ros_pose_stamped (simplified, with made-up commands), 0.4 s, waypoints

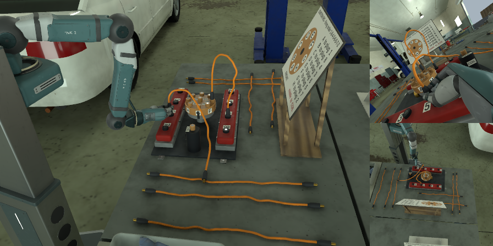R 446 -309 955, 97 -9 -23, -8 -100 5, 3, tips 15 34 124, 16 58 125, 7 45 63. Base. Camera -604 -921 1660, 74 39 -55, 42 -91 -7
pose: {position: {x: 0.4460, y: -0.3090, z: 0.9550}, orientation: {x: 0.784, y: -0.016, z: 0.619, w: 0.046}}
gripper: {position: 0.0028}
thumb: {thumb_x: 0.0148, thumb_y: 0.0338, thumb_z: 0.1239}
index: {index_x: 0.0165, index_y: 0.0583, index_z: 0.1253}
middle: {middle_x: 0.0069, middle_y: 0.0447, middle_z: 0.0626}
base: {forward: 0.0000, left: 0.0000, turn_left: 0.000}

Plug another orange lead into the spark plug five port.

pose: {position: {x: 0.4458, y: -0.3089, z: 0.9529}, orientation: {x: 0.785, y: -0.016, z: 0.617, w: 0.044}}
gripper: {position: 0.0000}
thumb: {thumb_x: 0.0208, thumb_y: 0.0648, thumb_z: 0.1099}
index: {index_x: 0.0219, index_y: 0.0268, index_z: 0.1083}
middle: {middle_x: 0.0069, middle_y: 0.0448, middle_z: 0.0626}
